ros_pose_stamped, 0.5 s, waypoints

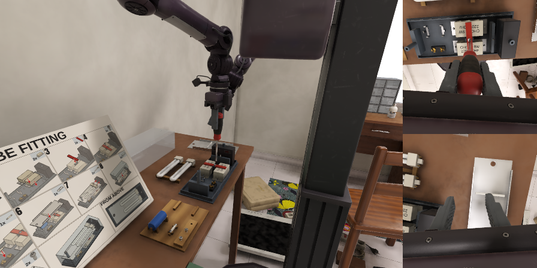R 335 -285 153, 41 11 -91, 26 -97 0, 46. L 240 -100 203, 0 0 -100, -15 -99 0, 29. Base. Camera -16 635 454, 37 -86 -35, -91 -40 2
right_pose: {position: {x: 0.3347, y: -0.2851, z: 0.1525}, orientation: {x: -0.968, y: -0.128, z: -0.213, w: 0.028}}
right_gripper: {position: 0.0458}
left_pose: {position: {x: 0.2402, y: -0.0998, z: 0.2026}, orientation: {x: -0.997, y: 0.074, z: 0.002, w: 0.001}}
left_gripper: {position: 0.0292}
base: {forward: 0.0000, left: 0.0000, turn_left: 0.000}

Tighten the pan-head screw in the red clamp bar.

right_pose: {position: {x: 0.3345, y: -0.2846, z: 0.1539}, orientation: {x: -0.968, y: -0.129, z: -0.214, w: 0.027}}
left_pose: {position: {x: 0.2412, y: -0.0971, z: 0.1986}, orientation: {x: -0.978, y: 0.209, z: 0.000, w: 0.002}}
left_gripper: {position: 0.0199}
base: {forward: 0.0009, left: 0.0006, turn_left: 0.000}
